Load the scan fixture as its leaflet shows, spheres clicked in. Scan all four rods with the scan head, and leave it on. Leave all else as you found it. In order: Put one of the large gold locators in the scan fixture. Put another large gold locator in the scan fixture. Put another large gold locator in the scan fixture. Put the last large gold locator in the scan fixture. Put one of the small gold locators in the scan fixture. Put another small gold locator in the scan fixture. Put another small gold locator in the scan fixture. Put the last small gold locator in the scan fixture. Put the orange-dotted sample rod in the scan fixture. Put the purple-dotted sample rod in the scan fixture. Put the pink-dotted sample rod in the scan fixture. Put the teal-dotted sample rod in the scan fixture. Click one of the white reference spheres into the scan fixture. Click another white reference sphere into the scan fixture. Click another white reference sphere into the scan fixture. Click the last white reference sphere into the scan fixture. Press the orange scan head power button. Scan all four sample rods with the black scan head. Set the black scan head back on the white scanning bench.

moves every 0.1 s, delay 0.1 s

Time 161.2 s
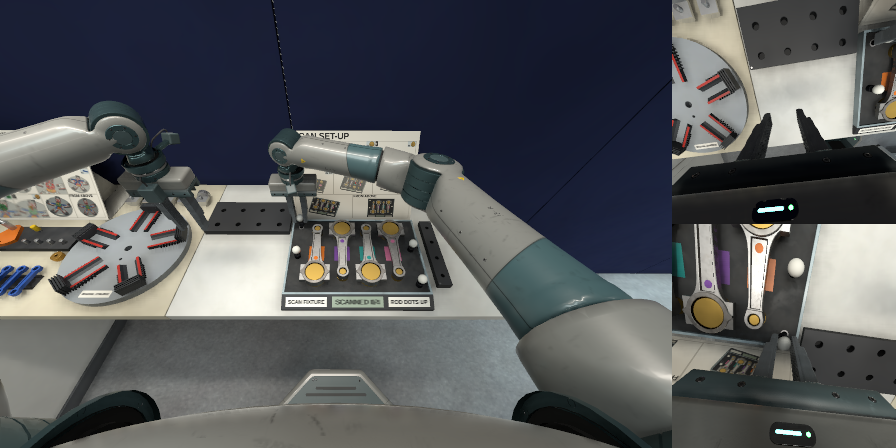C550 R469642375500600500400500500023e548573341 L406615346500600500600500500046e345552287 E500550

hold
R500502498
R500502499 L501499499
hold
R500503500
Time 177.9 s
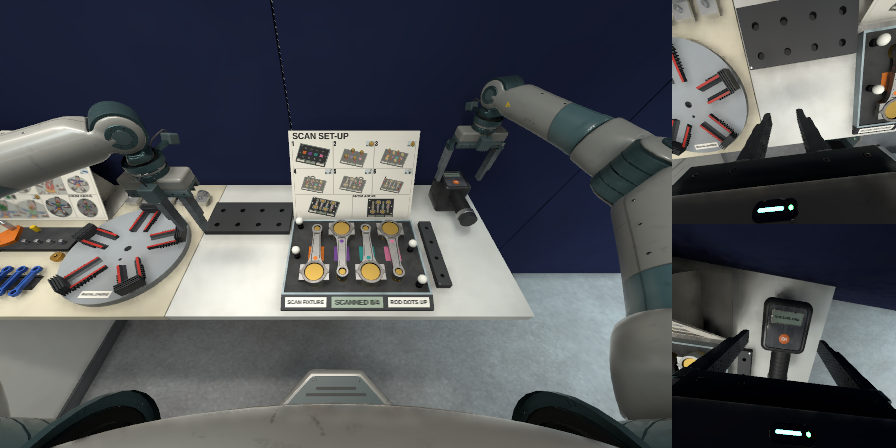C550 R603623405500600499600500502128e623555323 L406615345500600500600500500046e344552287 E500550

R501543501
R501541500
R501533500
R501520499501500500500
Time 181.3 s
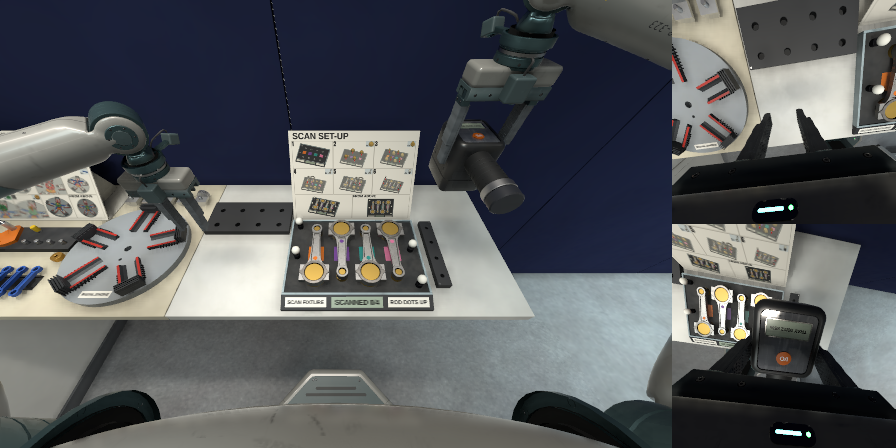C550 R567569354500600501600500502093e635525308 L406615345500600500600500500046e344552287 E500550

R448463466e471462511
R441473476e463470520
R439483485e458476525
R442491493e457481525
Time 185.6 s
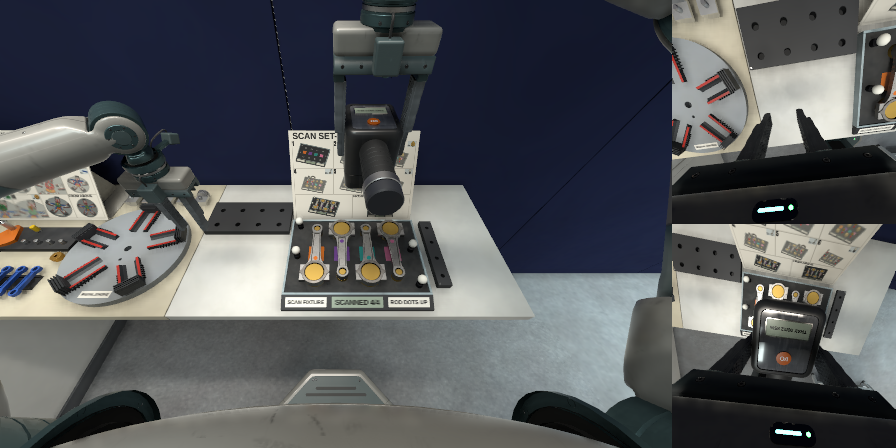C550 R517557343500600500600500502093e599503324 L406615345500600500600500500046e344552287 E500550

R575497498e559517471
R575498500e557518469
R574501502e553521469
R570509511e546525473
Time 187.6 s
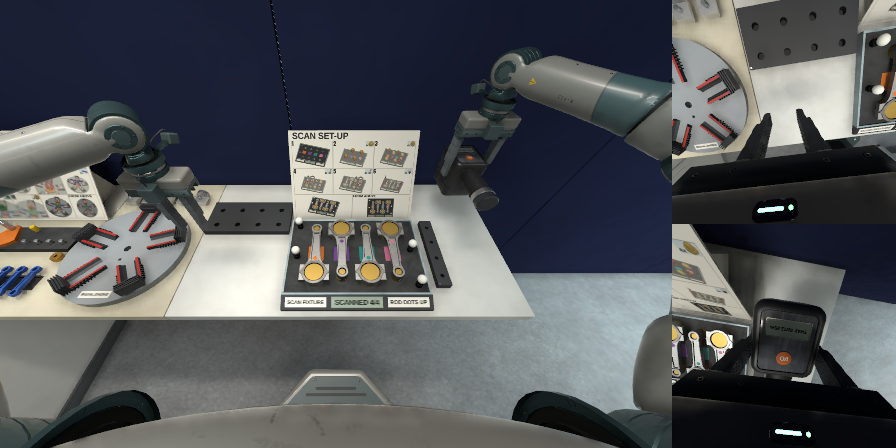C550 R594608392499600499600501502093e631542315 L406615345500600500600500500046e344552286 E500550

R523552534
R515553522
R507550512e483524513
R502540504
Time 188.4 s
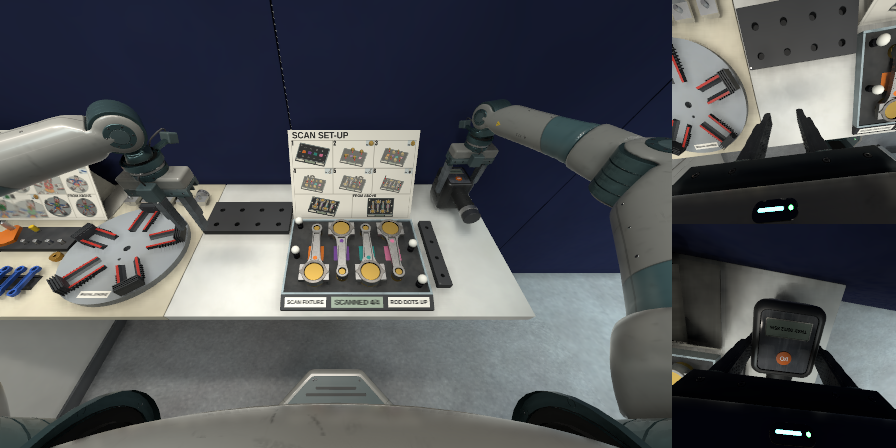C550 R603637405500600500600500502093e622556323 L406614345500600500600500500046e344552286 E500550

hold
hold
R500500499500500500534
hold
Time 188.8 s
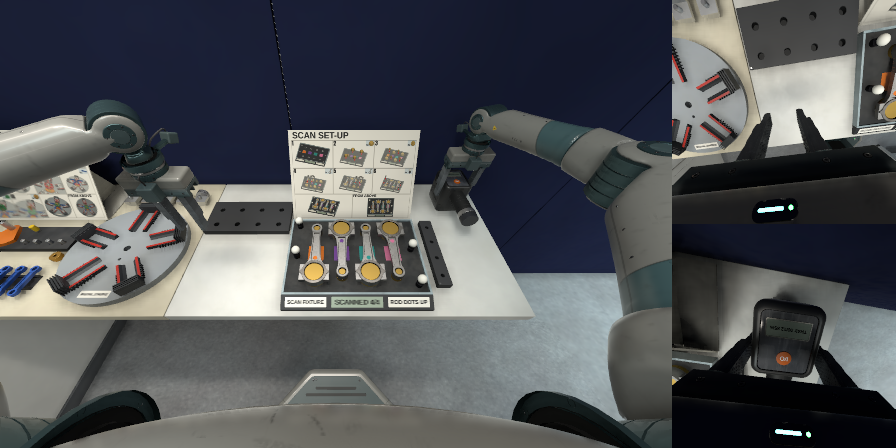C550 R603640405500600500600500502093e622557323 L406614345500600500600500500046e344552286 E500550

hold
R500501498
R500499498
R500490498
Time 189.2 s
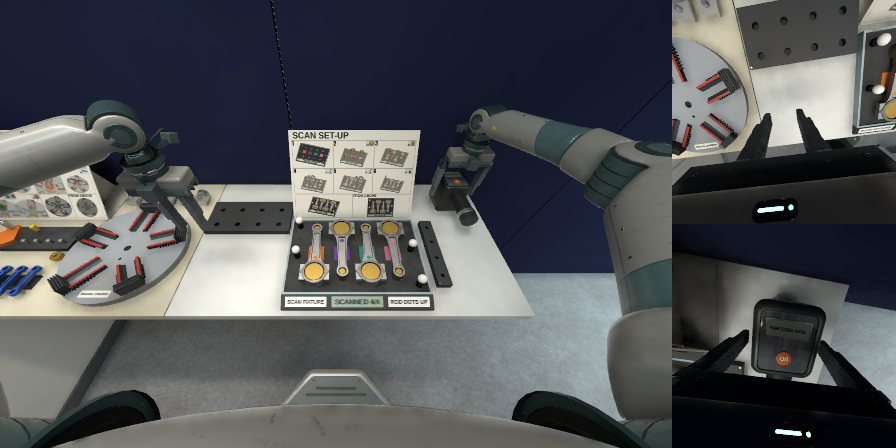C550 R604640406500600499600500502127e622557324 L406614345500600500600500500046e344552287 E500550

R500478498
R500462499
R500451498
R500443492
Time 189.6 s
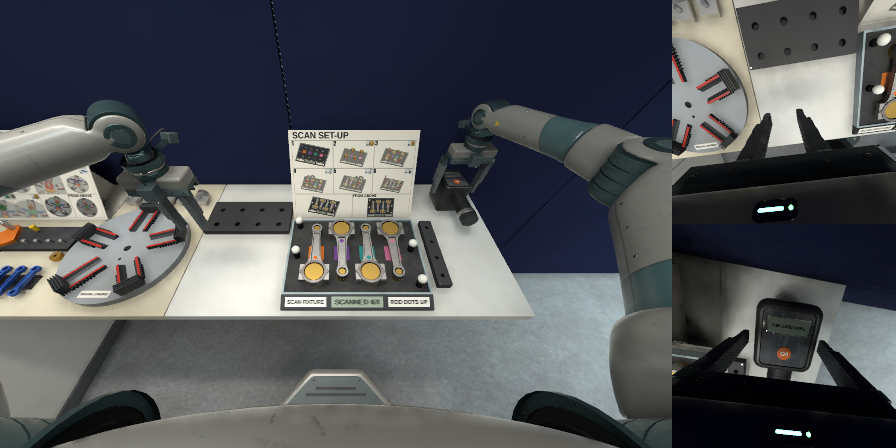C550 R603635406500600500600500502127e622555323 L406614345500600500600500500046e344552287 E500550

R500442483
R500447469
R500455456
R500462447
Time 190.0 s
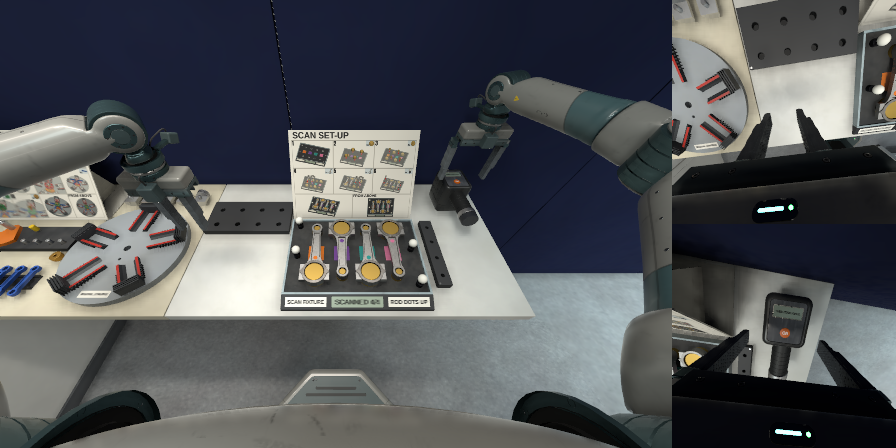C550 R603617402500600500600500502127e627546319 L406614345500600500600500500046e344552287 E500550

R501466444
R501469445e531486465
R500473449
R500478458
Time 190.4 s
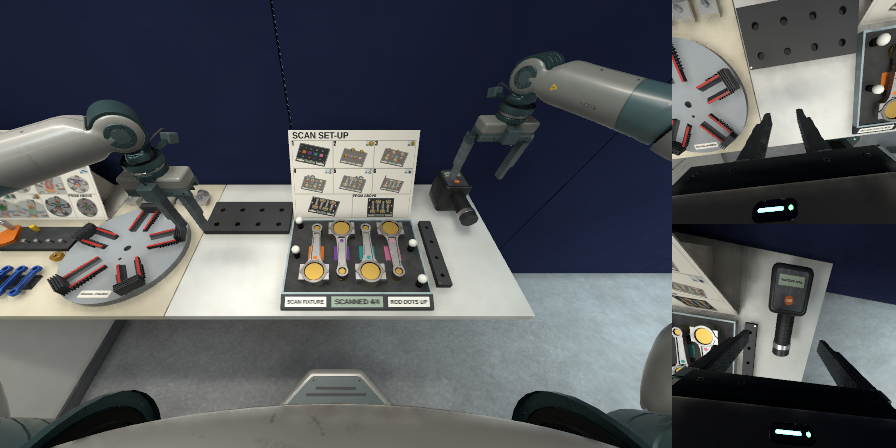C550 R603606385500600501600500502127e639541308 L406614345500600500600500500046e344552287 E500550

R499484468
R500490480
hold
hold
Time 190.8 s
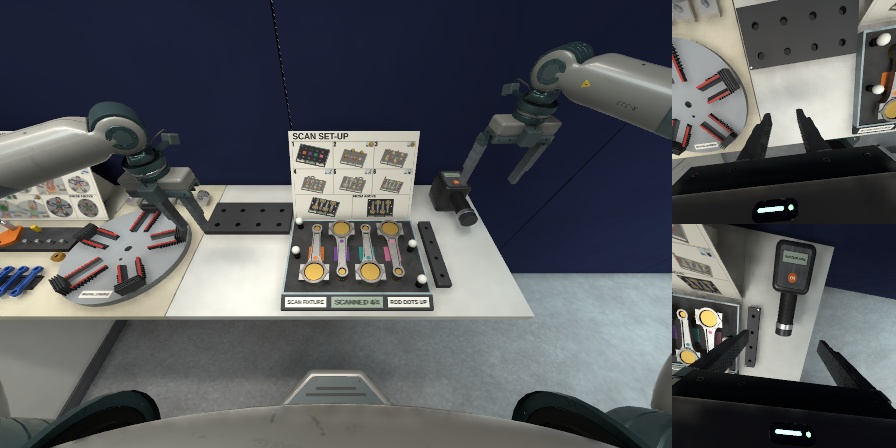C550 R603600374500600500600500502127e645539300 L406615346500600500600500500046e344553287 E500550

hold
hold
hold
hold
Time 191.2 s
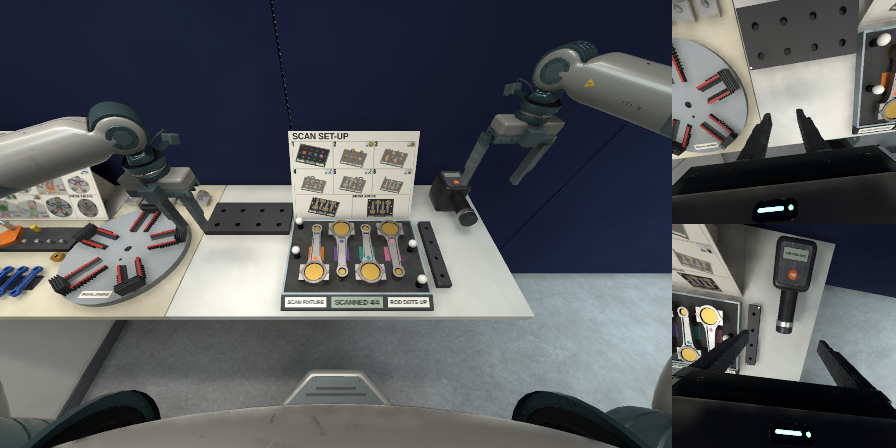C550 R603600373500600499600500502127e645539299 L406615345500600500600500500046e344553287 E500550

R499499499
hold
hold
R499499499
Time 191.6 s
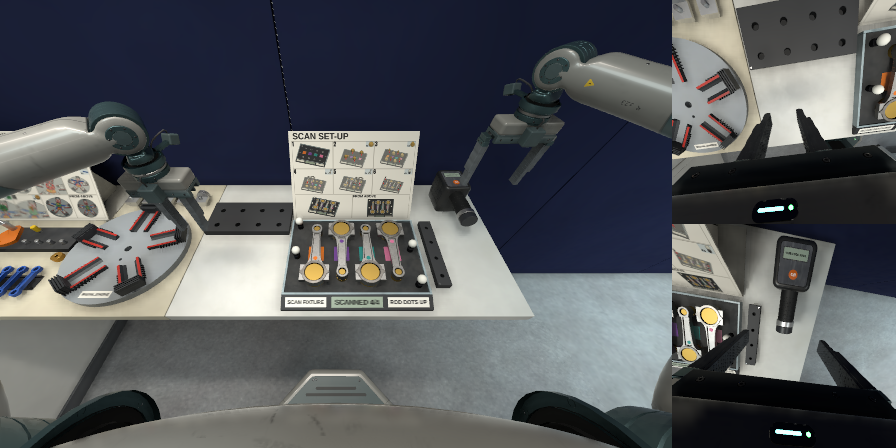C550 R603600373500600499600500502127e645539300 L406615345500600500600500500046e344553287 E500550

done
